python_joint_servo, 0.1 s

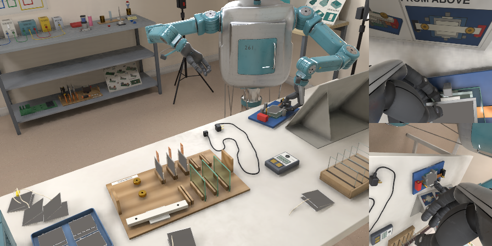R joints 74 75 -59 104 125 -63 -143, 493 -281 271, 80 42 -43, -59 70 -41, 22, tips 15 29 125, 24 65 125, 6 66 125. L joints 56 38 -66 106 71 -88 142, 410 95 42, -13 -75 -65, -8 -64 76, 1, tips 15 -38 124, 25 -54 126, 6 -55 126. Torso joints 392. Base. Camera 1820 -260 785, -86 -7 -50, -5 100 -6
right.servo_j([1.291, 1.308, -1.032, 1.810, 2.186, -1.095, -2.490])
right.gripper.move(0.022)
right.move_thumb(0.015, 0.029, 0.125)
right.move_index(0.024, 0.065, 0.125)
right.move_middle(0.006, 0.066, 0.125)
left.servo_j([0.985, 0.664, -1.144, 1.859, 1.242, -1.534, 2.476])
left.gripper.move(0.001)
left.move_thumb(0.015, -0.038, 0.124)
left.move_index(0.025, -0.054, 0.126)
left.move_middle(0.006, -0.055, 0.126)
torso.move(0.392)
base.move(0.000, 0.000, 0.000)

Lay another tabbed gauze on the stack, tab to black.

right.move_thumb(0.015, 0.029, 0.124)
left.servo_j([1.009, 0.638, -1.165, 1.869, 1.210, -1.579, 2.518])
left.gripper.move(0.011)
left.move_thumb(0.015, -0.032, 0.124)
left.move_index(0.025, -0.061, 0.126)
left.move_middle(0.005, -0.062, 0.125)
